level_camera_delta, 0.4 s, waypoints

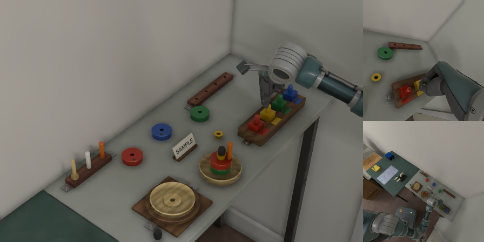R 238 976 1285, 0 100 -1, -8 1 100, 0, tips 13 40 125, 17 51 126, 7 44 68, -10 41 61, -22 40 55. Base. Camera 1077, 1 63 78, 100 -2 0

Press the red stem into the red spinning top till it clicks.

R482515478500500500500t502513496i501490496m500500500r500500499l501499500 B500500500
